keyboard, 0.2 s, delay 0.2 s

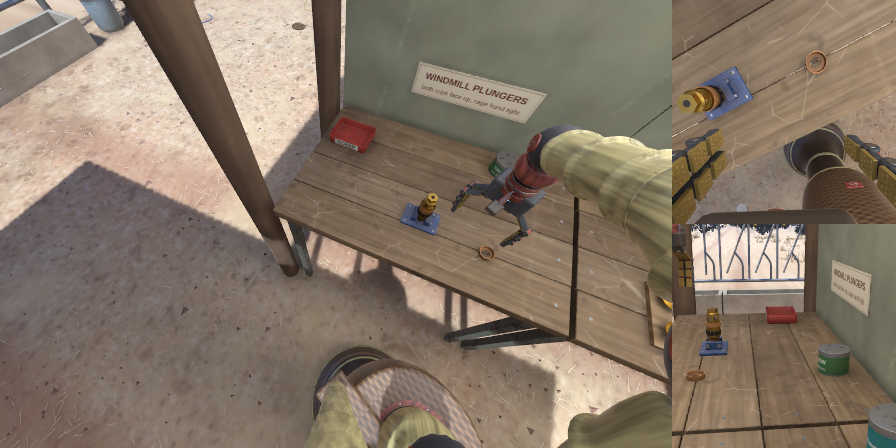R 381 609 322, 0 100 0, 65 0 -76, 132. Base. Camera 1716, 0 88 47, 100 0 0

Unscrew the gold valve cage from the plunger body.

> a2 f3 w7 B 24 36 0.1
